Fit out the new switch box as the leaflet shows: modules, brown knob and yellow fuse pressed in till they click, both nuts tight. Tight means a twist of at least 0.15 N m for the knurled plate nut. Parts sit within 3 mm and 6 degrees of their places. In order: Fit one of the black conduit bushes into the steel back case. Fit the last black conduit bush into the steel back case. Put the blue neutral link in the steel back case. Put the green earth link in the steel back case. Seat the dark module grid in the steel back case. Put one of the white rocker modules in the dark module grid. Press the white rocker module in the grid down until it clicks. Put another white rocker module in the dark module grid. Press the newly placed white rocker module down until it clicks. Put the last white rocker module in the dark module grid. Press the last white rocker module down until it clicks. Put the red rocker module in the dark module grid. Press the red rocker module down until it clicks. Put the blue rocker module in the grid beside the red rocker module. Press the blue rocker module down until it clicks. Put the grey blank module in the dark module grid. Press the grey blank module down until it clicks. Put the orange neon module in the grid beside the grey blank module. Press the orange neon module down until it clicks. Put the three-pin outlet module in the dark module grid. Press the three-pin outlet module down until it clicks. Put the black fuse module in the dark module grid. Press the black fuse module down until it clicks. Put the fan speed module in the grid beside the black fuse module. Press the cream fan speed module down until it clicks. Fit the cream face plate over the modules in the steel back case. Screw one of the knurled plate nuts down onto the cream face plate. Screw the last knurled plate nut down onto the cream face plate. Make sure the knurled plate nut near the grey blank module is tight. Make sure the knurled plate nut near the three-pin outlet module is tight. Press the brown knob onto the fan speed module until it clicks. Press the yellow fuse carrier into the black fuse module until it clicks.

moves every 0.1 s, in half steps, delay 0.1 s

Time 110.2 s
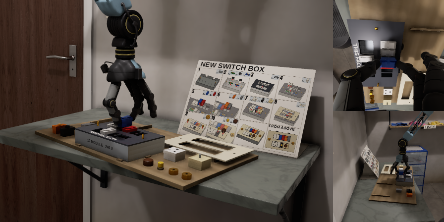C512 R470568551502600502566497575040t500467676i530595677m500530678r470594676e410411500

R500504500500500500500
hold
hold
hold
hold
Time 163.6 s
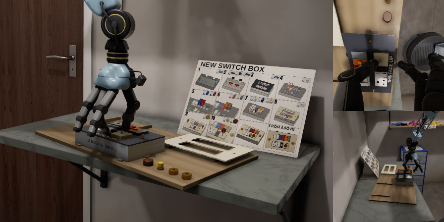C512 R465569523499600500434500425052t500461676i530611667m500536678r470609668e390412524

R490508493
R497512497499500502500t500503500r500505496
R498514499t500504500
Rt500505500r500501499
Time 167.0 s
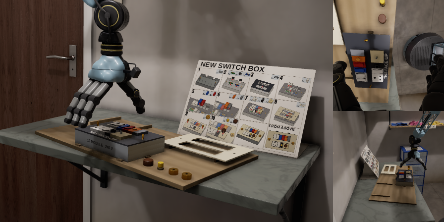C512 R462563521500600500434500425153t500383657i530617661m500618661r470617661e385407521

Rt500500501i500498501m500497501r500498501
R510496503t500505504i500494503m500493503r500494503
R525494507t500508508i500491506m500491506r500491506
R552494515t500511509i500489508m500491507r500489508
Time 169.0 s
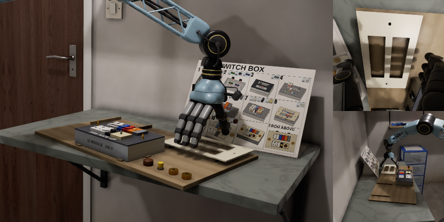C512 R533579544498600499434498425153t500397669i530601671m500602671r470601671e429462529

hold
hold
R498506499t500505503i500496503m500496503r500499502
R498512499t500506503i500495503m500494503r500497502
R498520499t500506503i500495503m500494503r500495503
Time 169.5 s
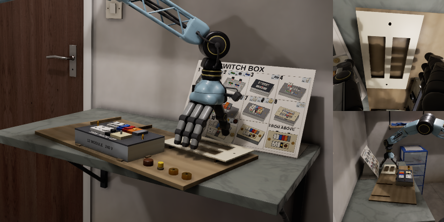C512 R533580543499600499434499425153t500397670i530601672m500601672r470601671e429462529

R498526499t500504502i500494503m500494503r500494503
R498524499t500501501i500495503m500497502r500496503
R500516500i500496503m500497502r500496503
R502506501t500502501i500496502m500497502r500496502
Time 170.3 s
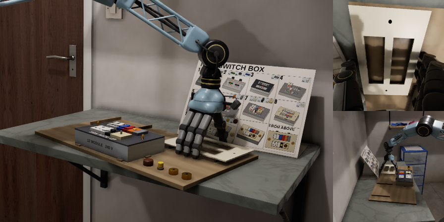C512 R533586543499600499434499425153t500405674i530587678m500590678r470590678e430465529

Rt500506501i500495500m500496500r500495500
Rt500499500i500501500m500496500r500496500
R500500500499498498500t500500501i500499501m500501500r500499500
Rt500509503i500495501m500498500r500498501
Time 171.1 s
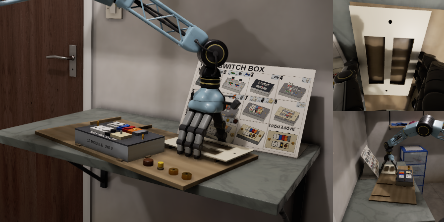C512 R533586543500600499435499424153t500409676i530585678m500585679r470585678e430464529

hold
R500492500m500492502
R498480501
R485458500
R467442499
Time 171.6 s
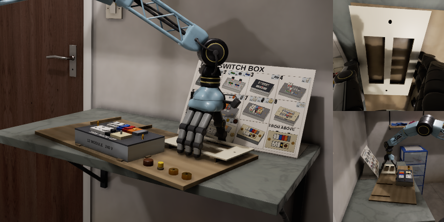C512 R533584543500600499435499424152t500409676i530584678m500585679r470585679e430463529

R444430500
R423428500
R406438500
R396454499
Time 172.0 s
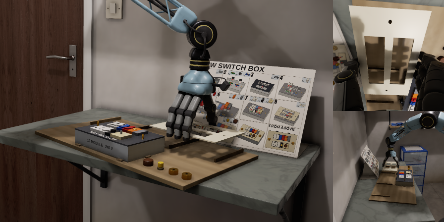C512 R522571543500600500435500424152t500409676i530584678m500585679r470585679e420447531

R388476498
R382490499
R378498498
R380502498
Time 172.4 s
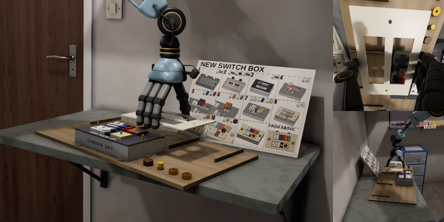C512 R499565543500600500435500424152t500409676i530584678m500585679r470585679e403430533

R384506497499502502500
R392510500
R413512499
R436512498497500503500
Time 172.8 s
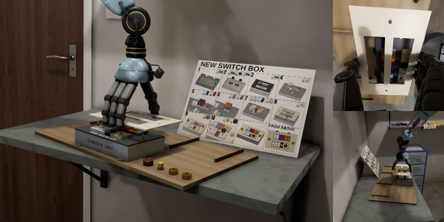C512 R475566542500600500434500425152t500409676i530584678m500585679r470585679e389419533

R465514498
R484512499
R496510501
R500506500
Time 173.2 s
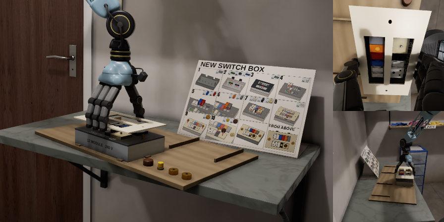C512 R465569542499600499434499425152t500409676i530584678m500585679r470585679e385417534

hold
hold
hold
R500500500
R501504498502502499500
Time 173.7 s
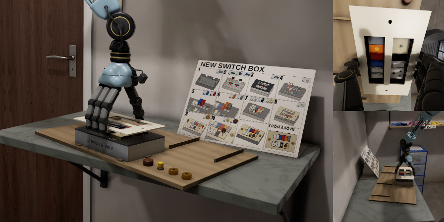C512 R465570542499600499434498425152t500409676i530584678m500585679r470585679e385418534

R501508498t500515504
R501508498
R498510499
R498510499
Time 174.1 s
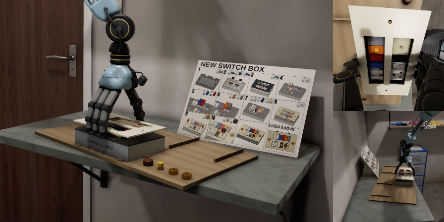C512 R466571542500600500434500425152t500409676i530584678m500584679r470584679e386418534

R501510498
R500510500
R500510500
R500510500
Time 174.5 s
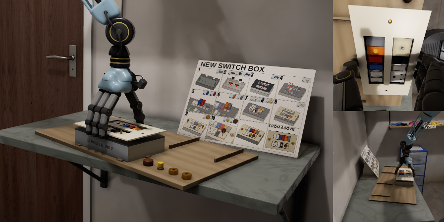C512 R466574542500600500434500425152t500409675i530584678m500584679r470584679e387419534

R500510500
R500510500
R500508500
R500508500
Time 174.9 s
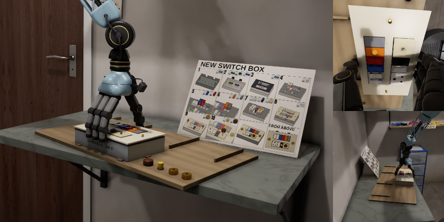C512 R466576542500600500434500425152t500409675i530584678m500584679r470584679e389421535

R500506500
hold
R500502500501500498500
hold
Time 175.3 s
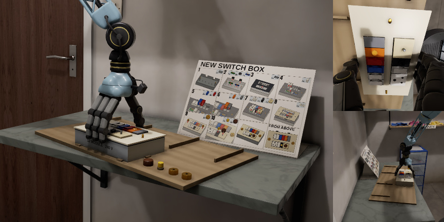C512 R466577542499600499434499425152t500409675i530584678m500584679r470584679e389421535

hold
R500500500500500500500
hold
hold
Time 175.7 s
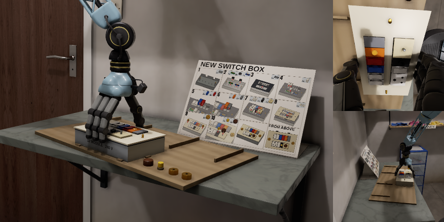C512 R466577542499600499434499425152t500409675i530584678m500584679r470584679e389421536

hold
R500502500t500509504i500493502m500496502r500495502
R500504500502498499500t500502500i500499500m500499500r500499500
Rt500499500i500501500m500501500r500501500
hold
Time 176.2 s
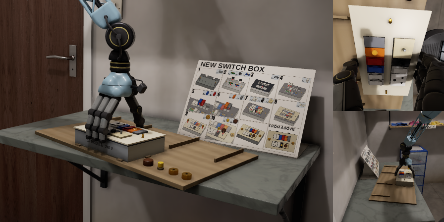C512 R466577542500600500434500425153t500408675i530585678m500585678r470585678e389421535

Ri500501500m500501500r500501500
R498498499500502500500t500500501
R498490499t500497499i500503501m500503500r500504500
R500482500t500493497i500509498m500508498r500508498
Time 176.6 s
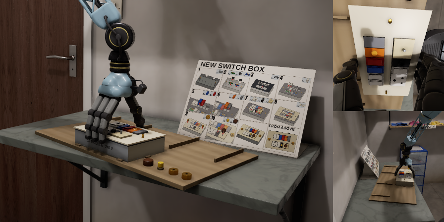C512 R466577542500600500434500425153t500406675i530587678m500587678r470587678e389421535

R500470500t500491494i500511495m500511495r500511495
R500466500t500493496i500509495m500509495
R500476500t500497498r500506497
Rr500503498
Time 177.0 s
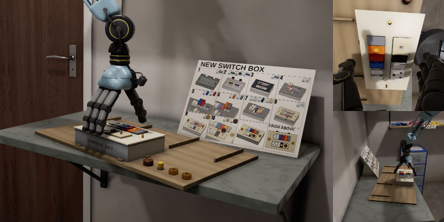C512 R465570542500600500434500425153t500398670i530599673m500598673r470598674e386417534

hold
R500500500
hold
Rt500501501i500504498m500499501r500504498
Rt500504503i500510495m500496503r500510495
Rt500507504i500518489m500493504r500518490
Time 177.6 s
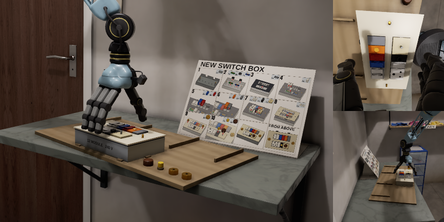C512 R466571542500600500434500425153t500398671i530600672m500599673r470600672e386417534

Rt500508504i500521486m500492504r500521487
Rt500506503
Rr500508494
Ri500503498m500499501
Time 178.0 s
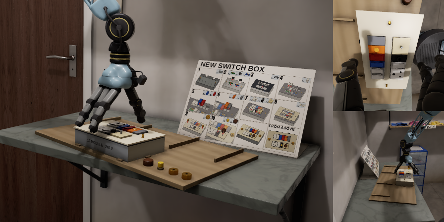C512 R466571542500600500434500425153t500405675i530622659m500592677r470622659e386417534

hold
Rt500502500m500497500
R503496497500496500500t500506500m500493500
R507492490500488500500t500508500m500491500
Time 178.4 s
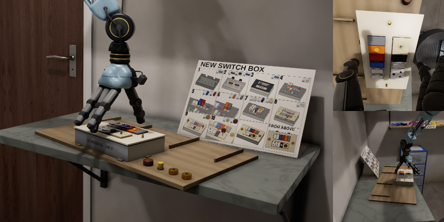C512 R466571542500600500434500425153t500408676i530625657m500590678r470623658e386417534

R517488478500472500500t500510500m500490500
R527486466500458500500t500510500m500490500
R536488456500446500500t500510500m500490500
R539490451500440500500t500508500m500490500
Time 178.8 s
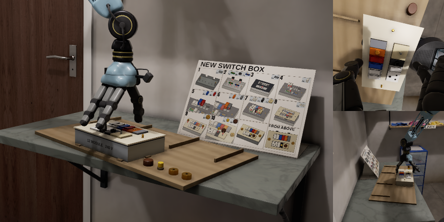C512 R470568536500600500453500412132t500420676i530625657m500575678r470623658e391415527

R542492450500436500500t500506500m500489500
R542492450500436500500t500506500m500489500
R542496450500436500500t500507500m500489500
R540500449498436499500t500508499m500489500
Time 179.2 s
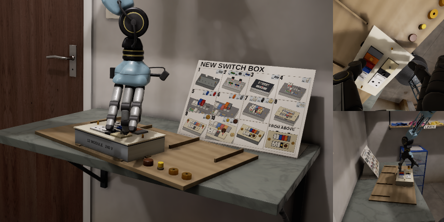C512 R478566526500600499499499400111t500428677i530625657m500562678r470623658e400413516

R540500449498436499500t500508499m500489500
R540498449500436500500t500508500m500488500
R542498450500436500500t500509500m500488500
R542500450501436498500t500509500m500488500
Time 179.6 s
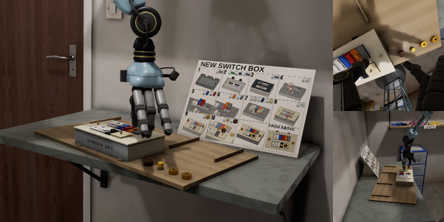C512 R486566517500600499540499408092t500436676i530625657m500551678r470623658e407413509

R539502451501436498500t500510500m500489500
R539504447500438500500t500509500m500495500
R540512447500438500500t500509500m500496500
R542522450500436500500t500510500
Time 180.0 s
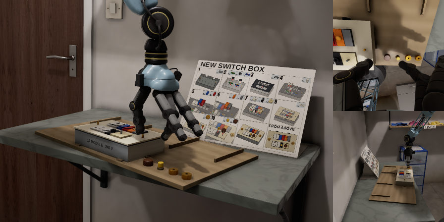C512 R495567506501600499577498436069t500446676i530625657m500538678r470623658e415414497

R540532449500436500500t500511500
R539536451501438498500t500503500m500498500
R533536458501446498500t500503499i500499501m500492498r500500499
R529530467501456498500t500502500i500499500m500499500r500501498
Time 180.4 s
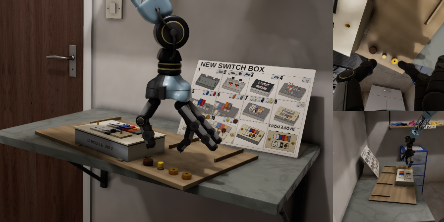C512 R503573495501600500598499478057t500456676i530625657m500536678r470623658e425418486

R517524478501472498500t500505500
R510518488501486498500t500505500i500501499
R503510497t500502500i500503497m500499500
R500506500t500503500i500503497m500501500r500503497
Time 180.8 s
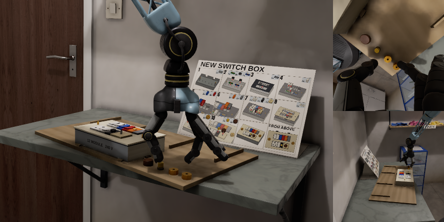C512 R508579490502600500600498502051t500460676i530621661m500535678r470619662e430423479

Ri500505496
Rr500503497
Ri500505496r500503497
Ri500504497
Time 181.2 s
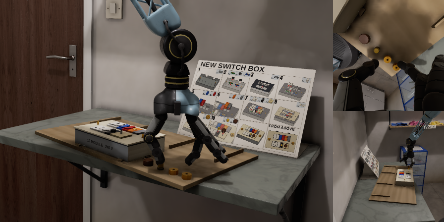C512 R508579490503600500600497502050t500462676i530623659m500535678r470617663e430423479

Ri500501498
hold
R500500500t500502500m500498500r500509492
R500506500t500505500m500495500
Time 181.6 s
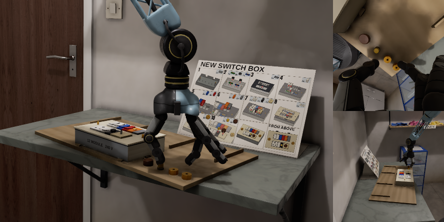C512 R508579490503600500600497502050t500462676i530622660m500535678r470616665e430423479

R498512499t500509500m500491500
R498520499t500511500m500489500
R498524499t500512500m500488500
R500524500m500493500
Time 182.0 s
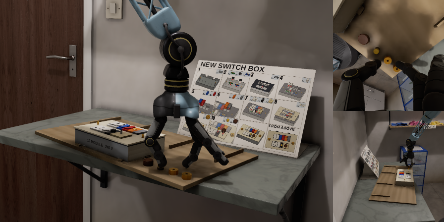C512 R508582490502600500600498502034t500470676i530619662m500527678r470620661e431424480

R500518500t500504499i500505496m500495498r500504497
Rt500500499i500505495m500499500r500505496
Rt500503499m500495499r500504497
Rt500507498i500500499m500490497r500498501
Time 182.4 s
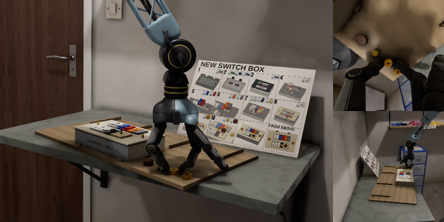C512 R507585490502600500600498502022t500476675i530621661m500521678r470623659e433426480

Rt500510497i500497503m500485494r500493506
Rt500510497i500494504r500492506
Ri500494504m500486495r500492506
Ri500493505r500492506
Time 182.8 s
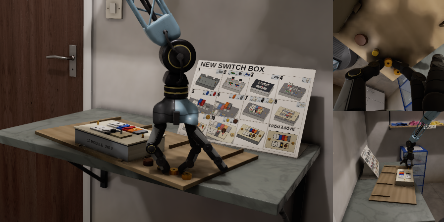C512 R508585490502600500600498502019t500477675i530615665m500519677r470618663e433426480

R499494502500498500500i500492505r500492505
R497482503500496500500i500492505r500492505
R492462512500486500500t500508498m500488496r500492505
R486446525500472500500t500505499i500494503m500493498r500492505
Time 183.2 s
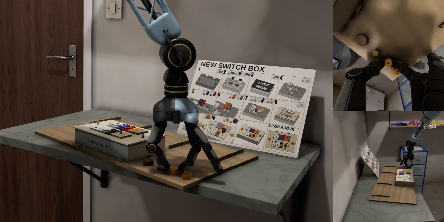C512 R507584490502600500600498503019t500478675i530606671m500519677r470608670e432425480

R477440541500454500500t500504499i500496502r500493504e468460487
R468446553499438502500t500505498i500497502m500492497r500496502e469462485
R466456561500428500500t500507498i500496502m500490497r500497501e474468488
R464464565500426500500m500488496r500497501e479476492
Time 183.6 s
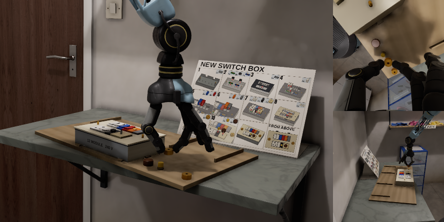C512 R503572498502600501594498534020t500477676i530601674m500520678r470600674e426418478

R462474566500426500500t500509497i500498501m500487495r500497501e483482493
R464478567500424500500i500498501m500486495r500497501e487488494
R464484565499426502500t500510497e493492496
R465488563499428502500e497496495
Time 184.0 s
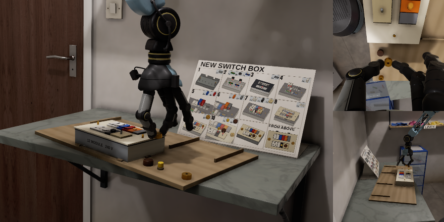C512 R494566514502600502556497583019t500477676i530597676m500519677r470596676e422413476

R470496554500438500500
R475502543500452500500
R483508528502470501500
R492510512502486501500
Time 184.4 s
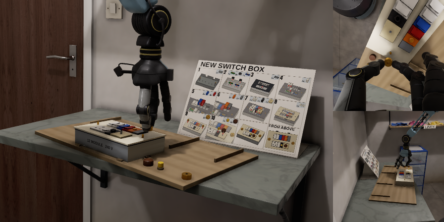C512 R489565523501600502521498598018t500478676i530597676m500519678r470595676e422413476

R497510503
R499506502t500506498i500499500m500491497r500499500
R500504500500500500500t500504499m500495499r500501500
R501500498i500503498r500504498
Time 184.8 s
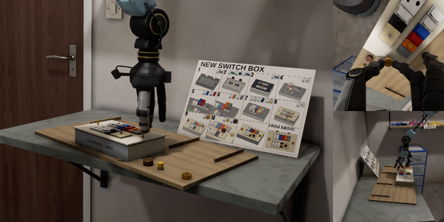C512 R488567525501600503515497599019t500477676i530596676m500519678r470594676e423414476

Ri500505497m500494498r500506498
Ri500505497r500505498
hold
Ri500503499r500502499
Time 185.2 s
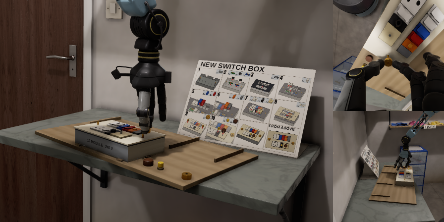C512 R488567525501600503514497599020t500477676i530600674m500520678r470600674e423414476

hold
R498502501
R496502501498500501500
R491504502
R491504502
